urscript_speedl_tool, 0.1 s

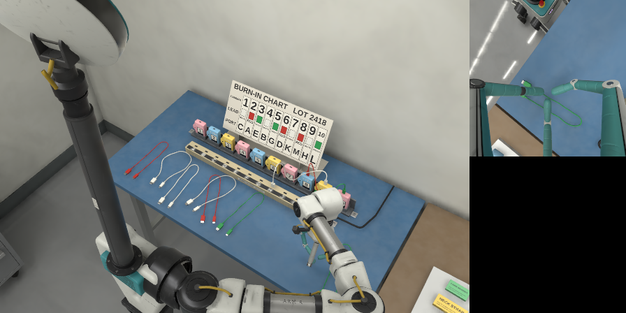R 208 1440 771, -7 99 -15, 43 17 89, 16, tips 0 -14 168, 13 7 168, -13 7 168. Base. Camera 2300, -3 75 66, 100 4 0

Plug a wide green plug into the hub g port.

speedl(in_tool([-0.130, -0.060, 0.150, 0.46, 0.04, 0.01]), a=5)
rq_move(230)
set_thumb([0.000, 0.000, 0.000])
set_index([0.000, 0.000, 0.000])
set_middle([0.000, 0.000, 0.000])
set_base([0.000, 0.000, 0.00])
